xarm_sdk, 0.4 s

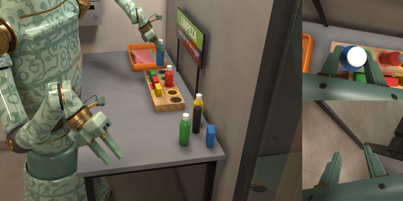R 511 -333 214, 64 0 -77, 77 -1 64, 41. L 353 520 187, 52 25 -82, 45 -89 1, 40. Base. Camera 824 -864 763, -30 80 -52, 94 35 0
right.set_servo_cartesian([511.2, -332.7, 214.2, 140.0, -0.1, 89.7])
right.set_gripper_position(318)
left.set_servo_cartesian([353.0, 520.3, 186.8, 179.1, -35.2, 27.2])
left.set_gripper_position(311)
base.move(0.0, 0.0, 0.0)

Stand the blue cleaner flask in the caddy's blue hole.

right.set_servo_cartesian([511.5, -332.7, 214.1, 140.0, -0.1, 89.7])
left.set_servo_cartesian([356.6, 547.2, 152.0, 179.5, -35.4, 32.0])
left.set_gripper_position(275)
base.move(-0.1, 0.0, 0.0)
